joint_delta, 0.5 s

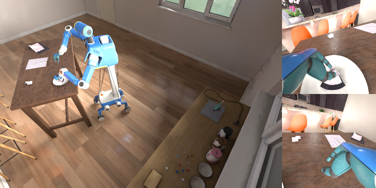R joints 78 77 -86 131 -141 73 -40, 559 -201 145, 34 34 -88, 71 -71 0, 14, tips 15 27 124, 15 67 125, 6 44 74. L joints 34 39 -43 111 29 -65 76, 573 37 39, 4 -47 -88, -100 -9 0, 7, tips 15 -31 125, 16 -62 125, 6 -44 74. Torso joints 696. Base. Camera 98 1744 1362, -24 -61 -76, -93 37 0

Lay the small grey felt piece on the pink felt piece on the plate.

R501499500501501501500501t500500500i500500500m500500499 L519568557563588455489518t500512500i500488500m500500499 B500500500
